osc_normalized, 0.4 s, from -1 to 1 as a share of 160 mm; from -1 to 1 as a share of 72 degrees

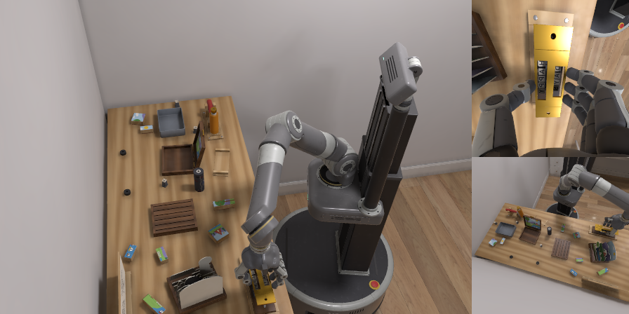R 340 546 77, -6 -1 -100, -96 -26 6, 54, tips 0 -40 176, 30 37 178, 0 37 178, -30 37 178. Base. Camera 365 1373 1433, 5 -71 -71, -100 -8 1

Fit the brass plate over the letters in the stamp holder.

[-0.001, 0.003, -0.039, 0.000, 0.000, 0.000, 0.48, 0.000, 0.000, 0.000, 0.000, 0.000, 0.000, 0.000, 0.000, 0.000, 0.000, 0.000, 0.000, 0.000, 0.000, 0.000]
